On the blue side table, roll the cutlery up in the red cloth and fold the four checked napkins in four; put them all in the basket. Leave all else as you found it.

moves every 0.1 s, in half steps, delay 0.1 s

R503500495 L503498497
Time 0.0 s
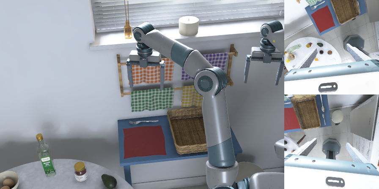C535 R640709561500600500598500480128e673676490 L505698545500600500598500480128e564656489

hold
Re504512514
hold
Re512518520
Re510518520
Re512520522
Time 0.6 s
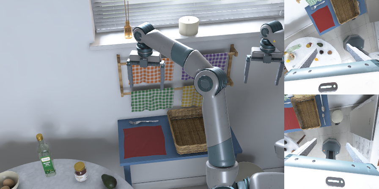C535 R639709561500600500598500480128e675677492 L505698545500600500598500480128e565656489

R503498497
hold
hold
hold
B501501501
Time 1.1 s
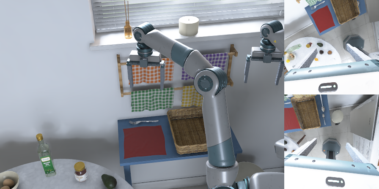C535 R640709561500600500598500480128e676679493 L505698545500600500598500480128e565656489

B504507505
B509518512
L496500499 B514530519
B519540526
B523549532
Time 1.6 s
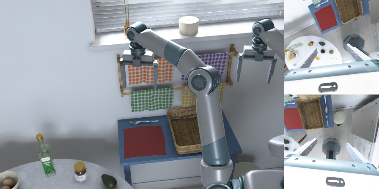C535 R628709566499600500599501484128e668679499 L494697545499600500599501484128e557656492

B526556537
B528560539
B529562541
B529562541
B527559539
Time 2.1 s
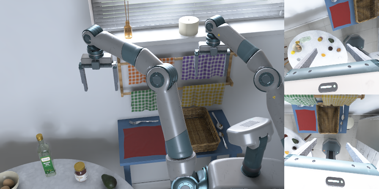C535 R573709585500600500600500499128e622679525 L444698544500600500600500499128e513656500

B525554536
B522547532
B518538526
B513528518
B508517511
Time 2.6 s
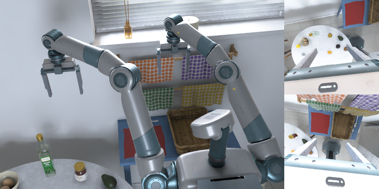C535 R535709592501600500600499509128e591678538 L410699538501600500600499509128e485656502

hold
hold
hold
hold
hold
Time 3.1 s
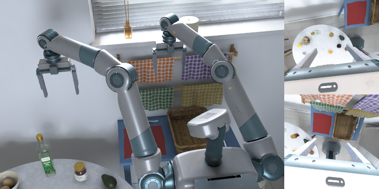C535 R534708593500600500600500510128e588678539 L410697537500600500600500510128e482656502

L494504500
hold
hold
hold
hold
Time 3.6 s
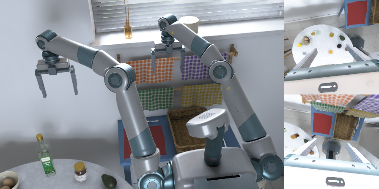C535 R532709593500600500599500510128e588679539 L408698537500600500599500510128e482656502

hold
hold
hold
R503502497501502502500
R500506500499504504500
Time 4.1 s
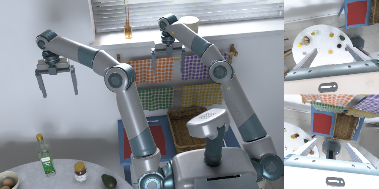C535 R532709593500600500599500510128e588679539 L408698537500600500599500510128e482656502

R495514503496506509500
R486522508493508514500
R478530512489512522500
R473536514486518526500
R468540511484522531500
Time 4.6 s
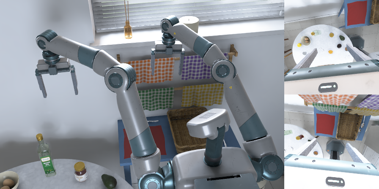C535 R529713595491600496600509504128e591680542 L408698537500600500599500510128e482656502

R463542508478528535500
R458542505473532538500
R453540502468538542500e564532547
R452536500460544544500e573536549
R451526497452548546500
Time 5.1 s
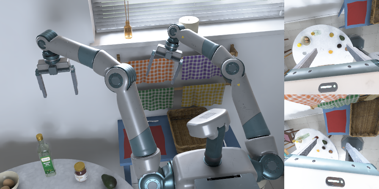C535 R520722597464592484592533478128e603684550 L408698537500600500600500510128e482656502

R455516494442554547500
R459506494434558547500
R468496498426560547500
R478486502417562545500
R492478508408564542500
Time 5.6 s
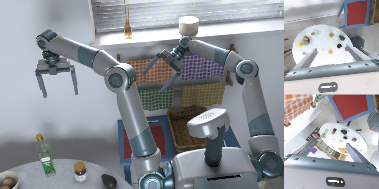C535 R511725596428563471560537430128e622694560 L408698537500600500599500510128e482656502

R505474517401564539500
R520474528393564535500
R537480536389562534500e615590521
R551488544384560531500e615592512
R565502549382558530500e615594504
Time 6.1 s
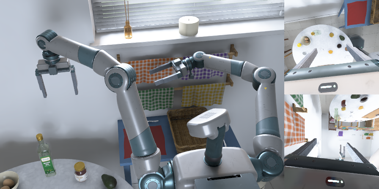C535 R514721603403517484511473404128e651712566 L408698537500600500599500510128e482656502

R576516552379554527500e611590495
R586532549380550524500
R591550546382548524500
R595564538385546521500
R597580528389544520500
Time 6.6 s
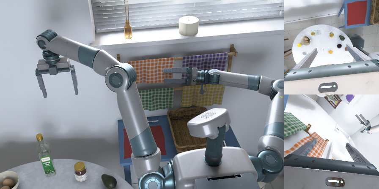C535 R531728613402498517495409460128e674729563 L409698537500600500599500510128e482656502

R598588517395540518500
R597596505403538516500
R594598495408536512500e573552457
R589600484416534510500e567538455 L501498498
R583596476424532508500e555528458
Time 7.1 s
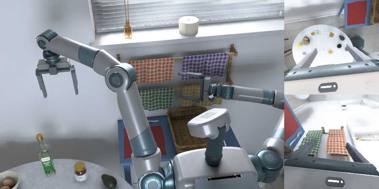C535 R552748615410509543505405531128e691742554 L409698537500600500600500510128e482656502

R575592469433530506500
R566580468441526504500
R557572466449522503500
R547560469457518501500
R538550471467516501500
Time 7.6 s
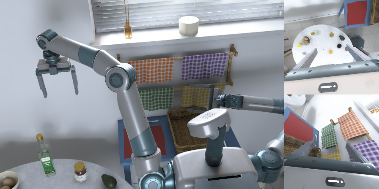C535 R566766609418527551518427566128e701748546 L409698537500600500599500510128e482656502

R529536478475512500500
R518522483485508500500
R508510492
hold
R499500498
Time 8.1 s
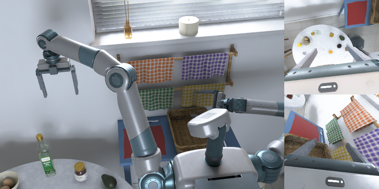C535 R569771606422532553522435573128e703749544 L409698537500600500599500510128e482656502

hold
hold
hold
hold
R501496496
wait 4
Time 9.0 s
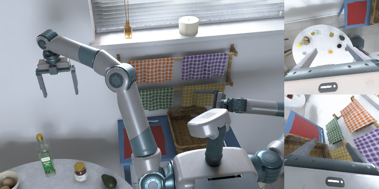C535 R569771605422532553522435573128e703749544 L409698537500600500599500510128e482656502

hold
L499502496
L499506496499498498500
L497510495
L496514493501496496500e493510514
L494518491501496496500e495510518
L494522491500496494500e493512521
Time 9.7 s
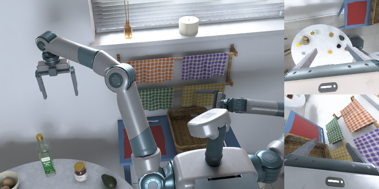C535 R570771605422532553522435573128e703749544 L408700537502600500599498511128e481657503

L491526490500494494500e491512521
L491530488502494493500e490516523
L488534487502492493500e490518525
L488536485502490493500e489520528
L485538483502490493500e487520530
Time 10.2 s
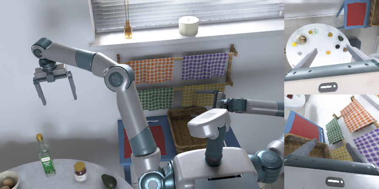C535 R570771605422532553522435573128e703749544 L406707535507600501598493517128e479660507

L484540479504488493500e488522532
L482542478505486495500e487524535
L481542476505486495500e487528537
L479542475505484497500e486530539
L476540473508484498500e484532540
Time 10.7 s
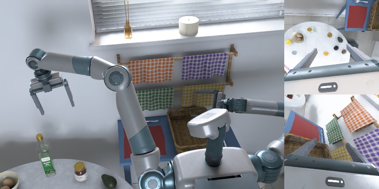C535 R569771605422532553522435573128e703749544 L403715531511599505596488525128e478663512

L474538472508480500500e484534542
L473536468509480502500e484536542
L470532465510478506500e485538543
L467528463511478509500e485542543
L464522460510478514500e485544545
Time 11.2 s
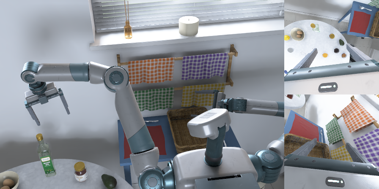C535 R569771605422533553522435573128e703749544 L397723525509599513592487537128e474670520

L462516459510478516500e485548545
L461508455510478520500e486550547
L458500453509478527500e486552547
L458490451509478533500e488556549
L457478449508478537500e488558547
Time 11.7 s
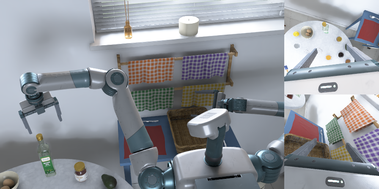C535 R569771605422533553522435573128e703749544 L387726516489597521585498553128e471681531

L459466447507480542500e488562547
L459452447505482548500e487564545
L463438448502484553500e488568547
L469422453497488559500e488574547
L478406456492490564500e487578545
